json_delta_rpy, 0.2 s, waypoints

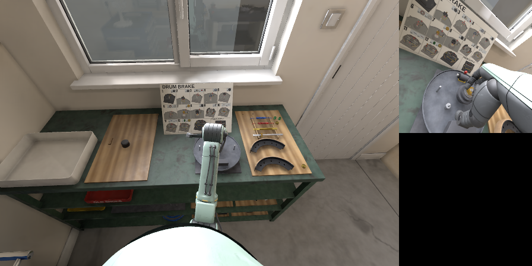R 607 -216 121, 0 0 -100, 85 -53 0, 42, tips 17 13 146, 21 94 147, 8 52 90, -13 49 79. Base. Head -14 48. Camera 107 -18 804, 65 -17 -74, -25 -97 0

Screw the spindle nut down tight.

{"arm": {"position": {"x": -6.3, "y": -20.7, "z": -0.5}, "rotation": {"roll": 0.0, "pitch": 0.0, "yaw": -0.3}, "grip": 0.39, "thumb": {"thumb_x": -0.1, "thumb_y": 0.0, "thumb_z": 0.0}, "index": {"index_x": -1.8, "index_y": 7.6, "index_z": 0.0}, "middle": {"middle_x": 0.0, "middle_y": 0.1, "middle_z": -0.4}, "ring": {"ring_x": -0.2, "ring_y": 0.3, "ring_z": -0.7}}}
